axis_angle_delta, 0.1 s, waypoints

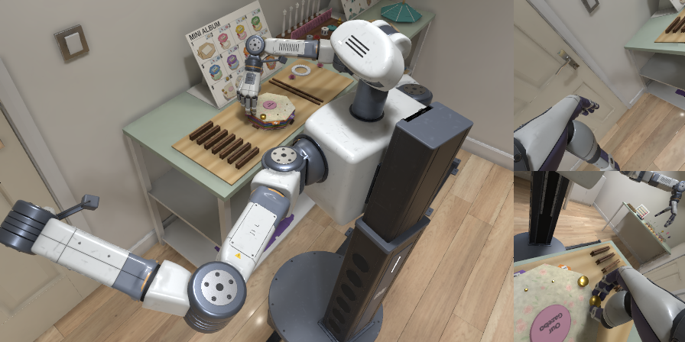R 549 -29 68, 0 0 -100, -66 75 0, 15, tips 15 30 124, 24 60 125, 6 60 125, -10 40 65, -22 39 59. L 229 704 223, 0 0 -100, -100 0 0, 96, tips 15 12 123, 21 -106 124, 4 -106 125, -13 -107 122, -28 -104 102. Base. Camera -375 632 925, 56 -41 -72, -58 -81 1

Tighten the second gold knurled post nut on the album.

right position: 0.0 0.0 0.0; rotation: 0.01 0.00 -1.00 38.2; gripper: 0.0; thumb: 0.2 1.8 -0.6; index: -0.1 -0.9 -0.3; middle: 0.0 -0.6 -0.4; ring: 0.0 0.0 -0.4; little: 0.1 0.1 -0.3
left position: 0.0 -0.1 0.0
base: 0.0 0.0 0.0
